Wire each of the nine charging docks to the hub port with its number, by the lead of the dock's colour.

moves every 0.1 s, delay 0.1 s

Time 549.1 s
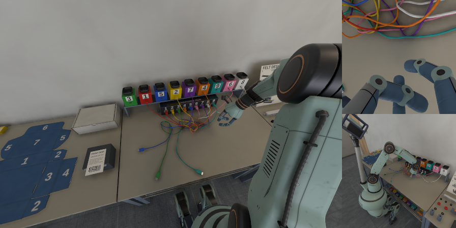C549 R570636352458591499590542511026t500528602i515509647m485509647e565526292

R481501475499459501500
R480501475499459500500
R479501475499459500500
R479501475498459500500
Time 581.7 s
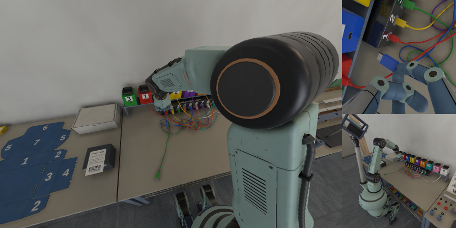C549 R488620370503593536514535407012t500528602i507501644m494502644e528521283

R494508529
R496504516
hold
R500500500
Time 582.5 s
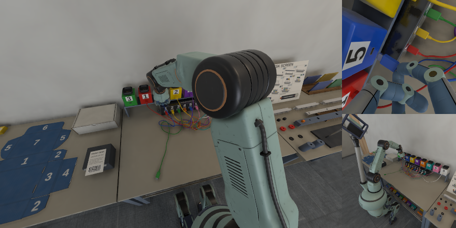C549 R486623383502593536516535408012t500528602i507501644m494502644e524529292

R500500509
R499500506
R498500504
R499500504
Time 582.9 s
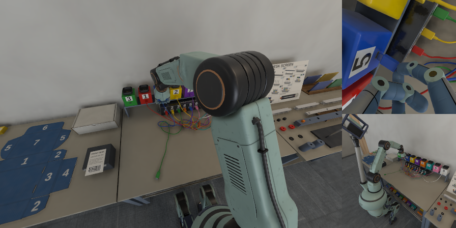C549 R485623386496594534515534407012t500528602i507501644m494502644e525530294

R499499505
R499499505
R499500506
R499500507
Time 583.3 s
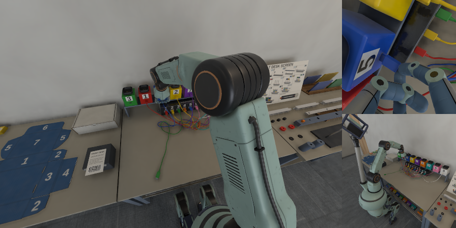C549 R485623387496594534515534407014t500528602i507504645m495505644e525531295

R498500507
R498499508i490494495m510492493
R498499508
R498500509i491491494
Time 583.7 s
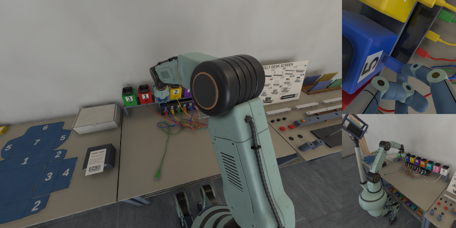C549 R485623389496594533515534407017t500528602i507509646m495509645e524532297

R498500510501500501500
R497500510m509488492
R497500511
R497500512
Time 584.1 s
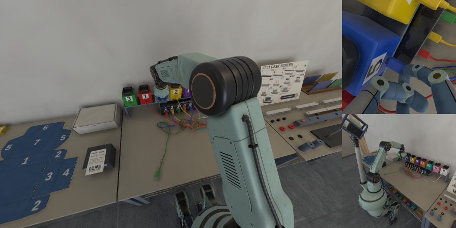C548 R484622390496594533515533407021t500528602i507512646m495513646e524533298

hold
hold
hold
hold
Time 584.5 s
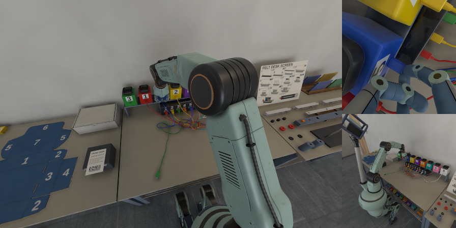C548 R484622392496594533515533407022t500528602i507512646m495513645e523534299

hold
R500502500
R501503494
R501502495
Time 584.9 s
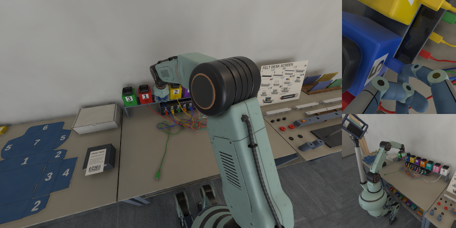C549 R484622390495594533515534407017t500528602i507508646m494509645e524533298

Ri491494495m510493493
Ri491498496m510496494
hold
Ri506504500m494503500
Ri511506499m489506499
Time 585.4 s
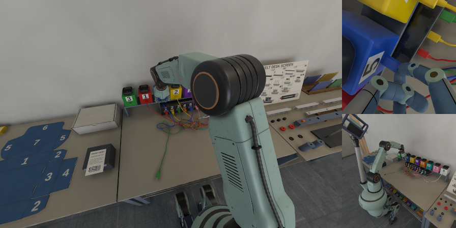C549 R485623389495594534515534407013t500528602i507504645m494505644e524532296

Ri511506499m489506499
Ri509505500m491505501
Ri502501502m498501503
Ri498499502m501499503
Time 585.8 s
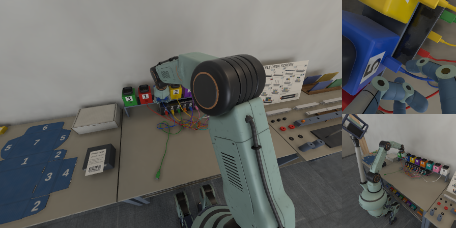C549 R484623389495594534515534407030t500528602i518510644m483511644e524532296

Ri497498502m502498502
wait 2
Rm501499500
Ri499500500
hold
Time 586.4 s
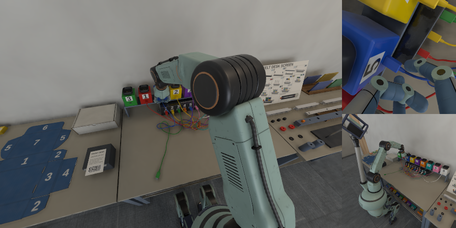C549 R484623389495594534515534407027t500528602i515509646m485509646e524532296

hold
R501487487500503500500
R501476473500507500500
R501482463500518500500
R500496458500530500500
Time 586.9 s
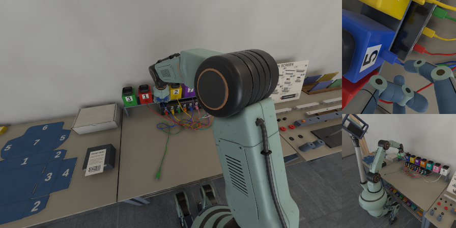C549 R485618383497594535510535407026t500528602i515509646m485509646e526527291

R499504460500537499500
R499505463500540499500
R500506466500540499500
R500506468501541499500
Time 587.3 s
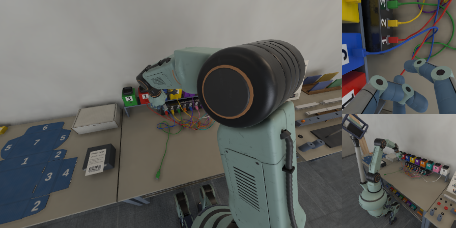C549 R485617366514594532463535414026t500528602i515509646m485509646e524523283

R500505470501541499500
R500505470500541500500
R500505471500542500500
R500505472500542499500
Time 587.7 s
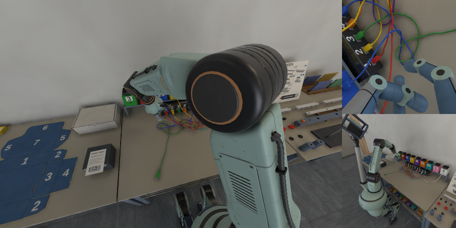C549 R486620352531593519421537451026t500528602i515509646m485509646e520524283

R500505472499542499500
R500504472499542499500
R500505473500541499500
R500506473500541499500
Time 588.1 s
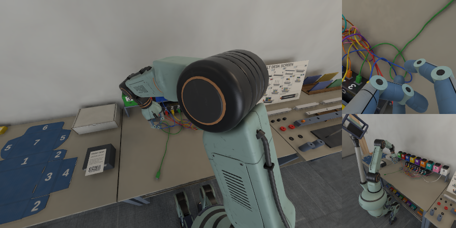C549 R486621339537593497408538507026t500528602i515509646m485509646e517526285

R501506473499541500500
R501506473499542500500
R501508472499542499500
R500510472499541500500
